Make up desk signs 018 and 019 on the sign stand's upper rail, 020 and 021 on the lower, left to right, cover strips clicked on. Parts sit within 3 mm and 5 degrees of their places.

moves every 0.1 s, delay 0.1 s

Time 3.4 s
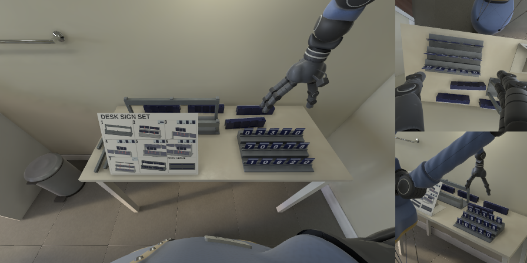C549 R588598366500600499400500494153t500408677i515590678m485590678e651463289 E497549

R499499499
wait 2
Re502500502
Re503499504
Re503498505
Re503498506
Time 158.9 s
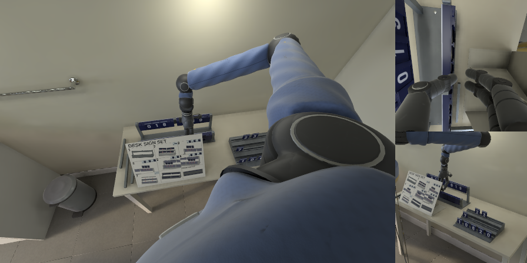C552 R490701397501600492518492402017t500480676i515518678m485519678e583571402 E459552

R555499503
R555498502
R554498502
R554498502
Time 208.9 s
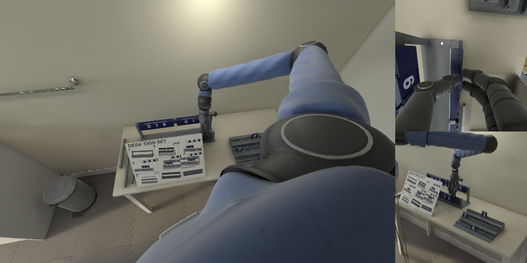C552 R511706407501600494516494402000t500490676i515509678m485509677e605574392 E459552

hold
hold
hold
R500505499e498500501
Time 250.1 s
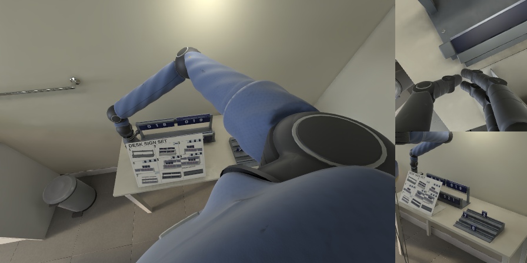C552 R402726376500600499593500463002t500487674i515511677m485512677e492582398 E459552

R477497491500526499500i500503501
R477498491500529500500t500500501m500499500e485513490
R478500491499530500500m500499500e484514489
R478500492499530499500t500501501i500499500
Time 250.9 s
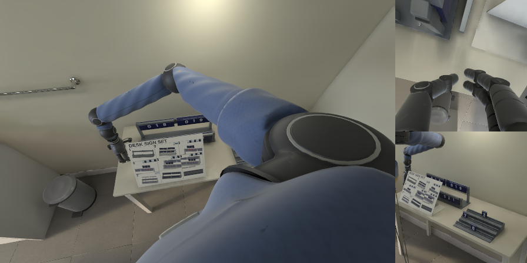C552 R383727369501600497535497406011t500483677i515516678m485516678e479593388 E459552

R481501493500513500500t500501500
R485501495500509500500
R491500496500505500500
hold
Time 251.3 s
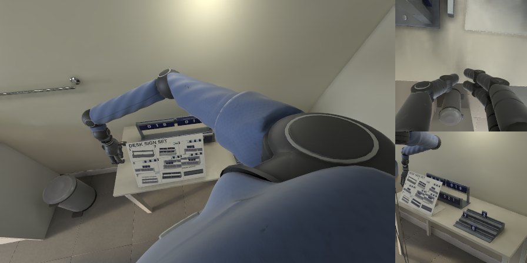C552 R376728367501600497517496402009t500484677i515515678m485515678e473597384 E459552

hold
R500499499
hold
R502499499501502500500t500505500i500494500m500494500
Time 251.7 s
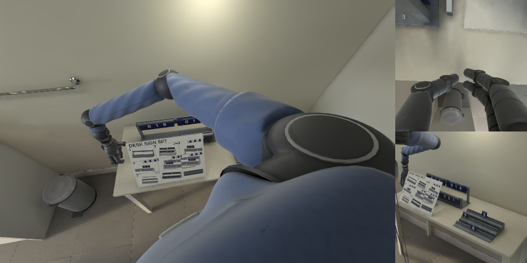C552 R375728367501600497517497401009t500484676i515515678m485515678e472597383 E459552

R505500500501505500500
R510500501500509500500t500505500i500494500m500494500
R514501503500514500500t500505500i500495499m500495499
R516501504500519499500t500508497i500493497m500493497
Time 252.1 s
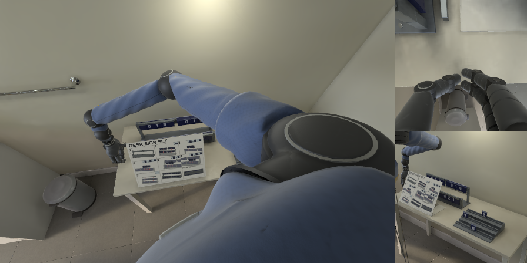C552 R378728368500600497507497400000t500489677i515509679m485509678e475598384 E459552

R516501503500524499500t500519491i500484493m500485493
R517501503501528499500t500528483i500477488m500477488
R517501503501530499500t500522487i500481491m500482491e519509505
R517500504501530500500t500516491i500487494m500487494
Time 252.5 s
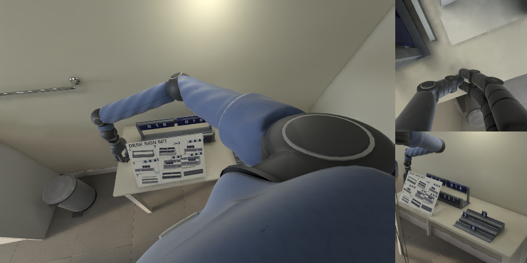C552 R385729370500600498470498405000t500495674i515503676m485504676e483603387 E459552

R518499504500530500500t500509495i500492497m500492497
R520499504500530499500t500504498i500497499m500497499
R521498506500530499500t500498500i500501500m500501500
R525498507501529500500t500497501i500502501m500502501
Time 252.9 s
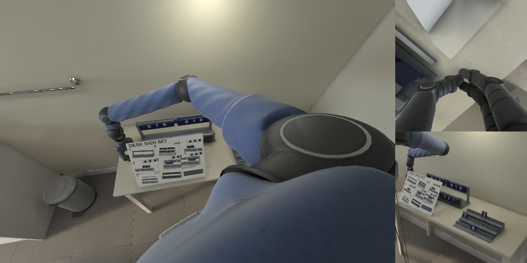C552 R393729372500600499431499428000t500494675i515504677m485504677e492606389 E459552

R529496508501527500500t500498500e529502509
R531497509500523500500e525490513
R530497510500518500500i500501500m500501500e524488513
R526497508500512499500
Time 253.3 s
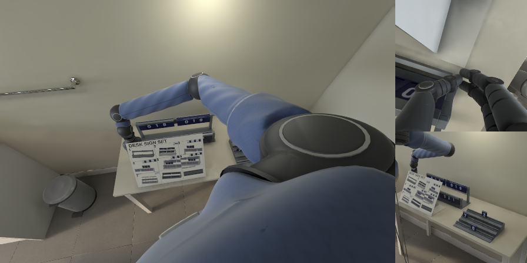C552 R405728376500600500409500458000t500492675i515506678m485506677e504606393 E459552

R519497506500507500500
R512498503500504500500
Ri500499500
Rt500501500m500499500
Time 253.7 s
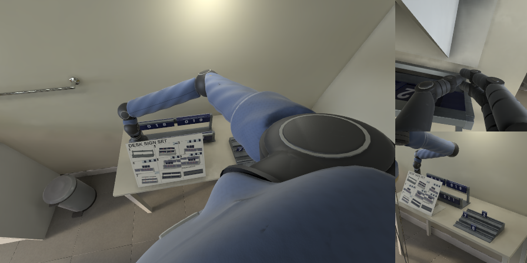C552 R413728379500600500405500468000t500492675i515506677m485506677e512605396 E459552

hold
hold
R502503497m500499500
R503507495
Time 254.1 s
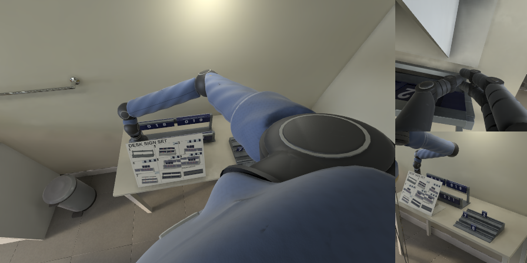C552 R413728379500600500405500468000t500492675i515506678m485506677e512605396 E459552

R503509496
R501508498t500501500
R500505499
R500502499
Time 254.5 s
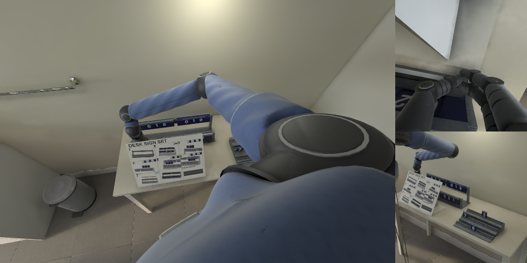C552 R413731378500600500405500467000t500492675i515506678m485505677e512607396 E459552

Rt500513495i500490496m500491496
Rt500524487i500481490m500481491
Rt500530481i500475486m500476486
R496502498t500526484i500479488m500479488
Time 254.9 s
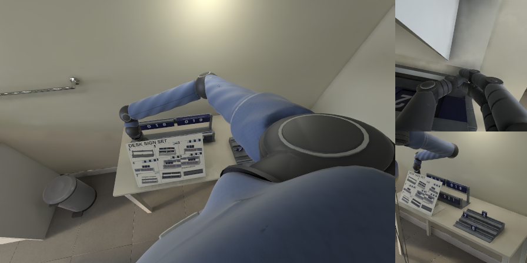C552 R413732378500600500405500467000t500495674i515504677m485504677e512607396 E459552

R491502497t500524485m500480489
R483501495t500527483i500478487m500479489
R477500494m500479489
R473501494
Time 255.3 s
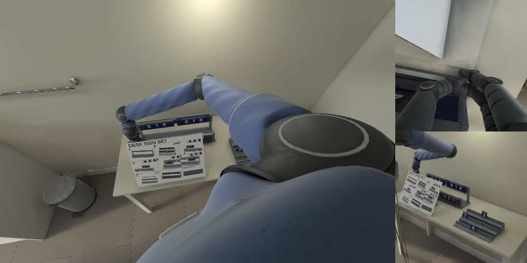C552 R408732377500600500405500467000t500496674i515503676m485502675e508608394 E459552

R470501493
R469501493
R469501493e469500488
R470501493t500524484i500480488m500481490
